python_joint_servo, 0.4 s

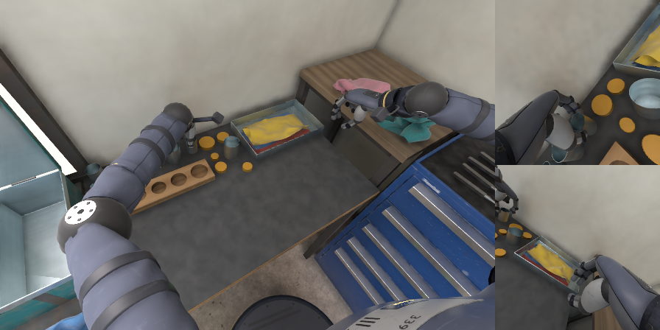R joints 73 67 -71 119 52 -59 47, 560 -252 213, 21 4 -98, 96 19 21, 23, tips 15 28 125, 24 66 126, 6 65 125, -10 40 66, -21 39 60. L joints 75 27 -84 61 59 -50 34, 731 172 68, 0 0 -100, -99 15 0, 28, tips 15 -26 124, 24 -69 125, 7 -69 125, -10 -42 57, -21 -41 52. Torso joints 686. Base. Camera 170 213 665, 55 -26 -80, -33 -94 8
right.servo_j([1.273, 1.168, -1.234, 2.079, 0.905, -1.038, 0.828])
right.gripper.move(0.023)
right.move_thumb(0.015, 0.028, 0.125)
right.move_index(0.024, 0.066, 0.126)
right.move_middle(0.006, 0.065, 0.125)
right.move_ring(-0.010, 0.040, 0.066)
right.move_little(-0.021, 0.039, 0.060)
left.servo_j([1.303, 0.469, -1.466, 1.057, 1.026, -0.868, 0.585])
left.gripper.move(0.028)
left.move_thumb(0.015, -0.026, 0.124)
left.move_index(0.024, -0.069, 0.125)
left.move_middle(0.007, -0.069, 0.125)
left.move_ring(-0.010, -0.042, 0.057)
left.move_little(-0.021, -0.041, 0.052)
torso.move(0.686)
base.move(0.000, 0.000, 0.000)

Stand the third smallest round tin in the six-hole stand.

right.servo_j([1.300, 1.173, -1.269, 2.079, 0.907, -1.026, 0.836])
right.move_thumb(0.015, 0.027, 0.124)
left.servo_j([1.338, 0.605, -1.486, 1.321, 0.987, -0.953, 0.716])
left.gripper.move(0.013)
left.move_thumb(0.016, -0.041, 0.120)
left.move_index(0.023, -0.060, 0.123)
left.move_middle(0.006, -0.060, 0.123)
left.move_ring(-0.010, -0.043, 0.056)
left.move_little(-0.021, -0.041, 0.051)
